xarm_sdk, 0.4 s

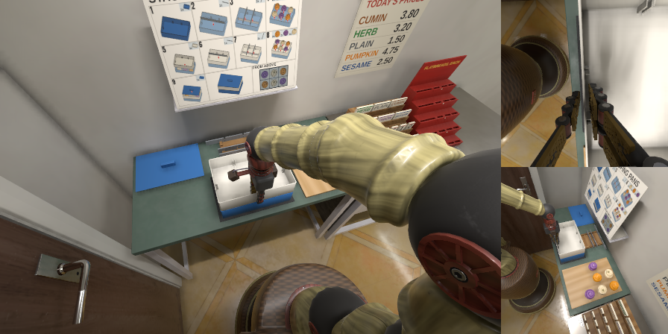R 386 152 105, 0 0 -100, 97 26 0, 15. Base. Camera 46 191 769, 57 -2 -82, -3 -100 0
arm.set_servo_cartesian([386.0, 151.8, 104.5, 179.8, -0.2, 105.0])
arm.set_gripper_position(96)
base.move(0.0, 0.0, 0.0)

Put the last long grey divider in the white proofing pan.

arm.set_servo_cartesian([387.7, 151.7, 150.6, 179.5, 0.0, 105.0])
